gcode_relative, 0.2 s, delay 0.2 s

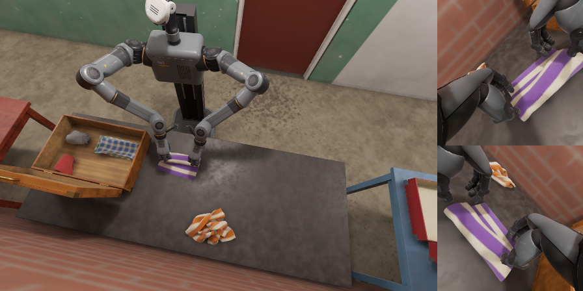R 521 -16 857, -6 1 -100, 99 16 -6, 36, tips 17 20 123, 26 73 124, 6 73 124, -15 73 121. L 531 141 857, -6 1 -100, -95 29 6, 36, tips 17 -21 123, 26 -73 125, 6 -73 124, -15 -73 121. Base. Camera 930 286 1999, -39 -1 -92, -9 100 3

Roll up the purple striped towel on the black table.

T1 G91 G1 X-3.5 Y0.8 Z0.1 A0.2 B-1.8 C0.0 S36.4
T2 G91 G1 X-3.3 Y-0.3 Z0.3 A-0.2 B-1.8 C0.0 S36.2
